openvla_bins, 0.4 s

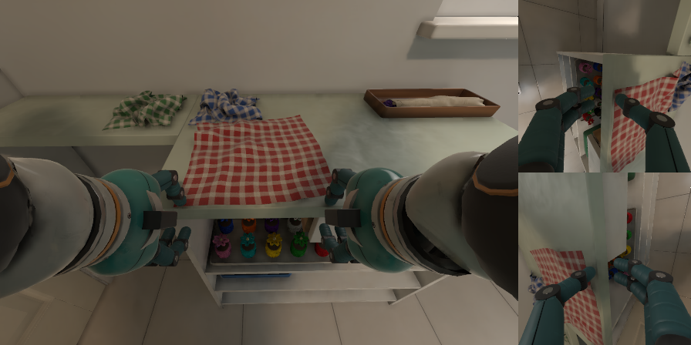R 108 62 285, 0 19 98, 0 98 -19, 25, tips 0 -22 145, 12 21 146, -12 21 146. L -119 64 283, 0 20 98, 0 -98 20, 29, tips 0 24 146, 12 -22 146, -12 -22 146. Base. Head 0 44. Camera 1045, 0 -72 -69

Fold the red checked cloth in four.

130 123 129 125 128 128 81 128 123 128 128 133 128 128 133 128 129 124 127 131 128 128 73 128 129 127 128 126 128 128 126 128 128 128 128 128 128
